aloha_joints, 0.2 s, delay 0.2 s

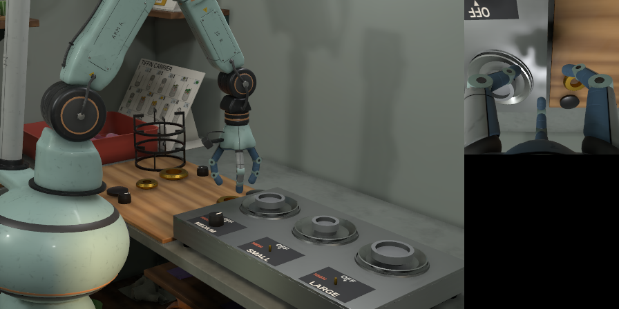R joints 11 18 126 1 28 -72, 359 -82 122, -1 -2 -100, 51 86 -2, 75, tips 0 -45 146, 40 22 146, -40 23 147. Torso joints 276. Base. Camera -638 -1339 673, 59 75 -29, 79 -61 1
[0.201, 0.321, 2.200, 0.012, 0.490, -1.250, 0.53, 0.000, -0.045, 0.146, 0.040, 0.022, 0.146, -0.040, 0.023, 0.147, 0.276, 0.000, 0.000, 0.000]

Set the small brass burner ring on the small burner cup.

[-0.097, 0.321, 2.258, -0.057, 0.436, -0.892, 0.53, 0.000, -0.046, 0.146, 0.040, 0.023, 0.146, -0.040, 0.023, 0.147, 0.276, 0.000, 0.000, 0.000]
